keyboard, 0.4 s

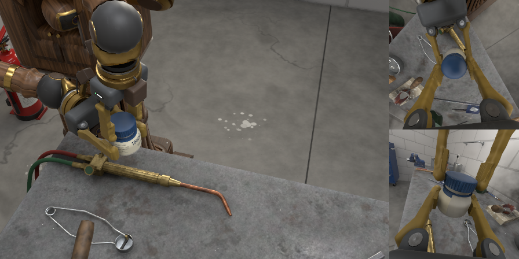R -133 595 524, 77 0 -64, -64 0 -77, 56. L -134 547 524, -11 99 9, 62 0 79, 49. Camera 761, -1 74 68, 100 1 0

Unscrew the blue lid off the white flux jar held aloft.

R> x9 L> r1 w1 q40 x10
